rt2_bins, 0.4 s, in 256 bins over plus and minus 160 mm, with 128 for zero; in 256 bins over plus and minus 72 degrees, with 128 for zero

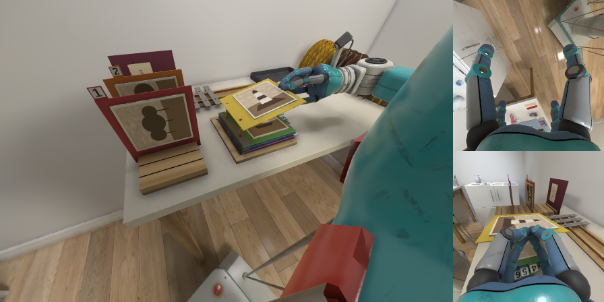R 293 -417 85, 60 80 -8, 54 -48 -69, 2, tips 0 -6 122, 7 0 124, 0 9 122, -9 0 122. L 343 467 347, 0 1 -100, 0 -100 -1, 126, tips 0 73 123, 73 0 123, 0 -73 123, -73 0 123. Base. Head -45 46. Camera 133 -57 248, 49 -49 -72, -71 -71 0

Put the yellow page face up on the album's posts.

0 129 129 118 127 126 131 255 128 128 128 128 128 128 128 128 128 128 128 128 128 128 128 128 128 128 0 128 128 128 128 128 128 128 128 128 128 128 128 128 128 128 128 128
